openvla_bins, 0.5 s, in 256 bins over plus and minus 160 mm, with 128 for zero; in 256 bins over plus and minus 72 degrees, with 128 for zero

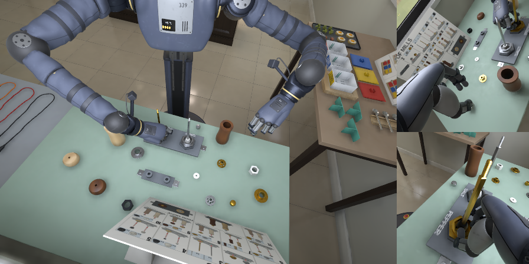R -157 -1 800, -2 15 99, 99 17 -1, 9, tips 18 29 106, 18 62 108, 6 44 67, -10 42 59, -22 40 54. L 205 -17 658, -9 55 83, 76 -51 41, 27, tips 15 -26 124, 24 -68 125, 6 -68 125, -10 -41 66, -21 -39 59. Base. Camera 711, 9 -55 -83

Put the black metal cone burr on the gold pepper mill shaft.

128 128 128 128 128 128 35 128 124 130 128 133 130 128 128 128 128 128 128 128 128 128 128 128 128 128 128 128 72 128 128 128 128 128 128 128 128 128 128 128 128 128 128 128 128 128 128
